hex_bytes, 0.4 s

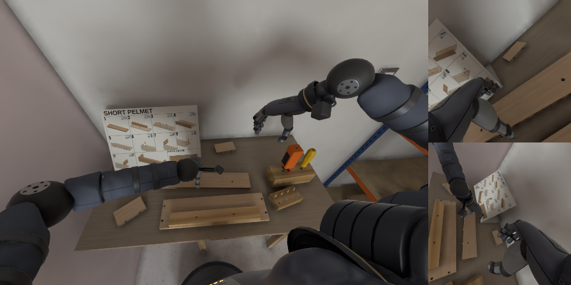R 170 329 351, 0 100 0, -81 0 59, 59, tips 15 10 125, 21 83 126, 4 84 125, -13 84 122, -28 86 109. L -70 595 372, 0 100 0, 0 0 -100, 94, tips 15 8 124, 21 -101 125, 4 -102 125, -12 -102 122, -28 -101 104. Base. Camera 1503, 0 72 69, 100 0 0

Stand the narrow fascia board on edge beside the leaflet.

80080080080080080061E8008008008008008008008008008008008008008008007FC802950800800800049800800800800800800800800800800800800800800800800800800
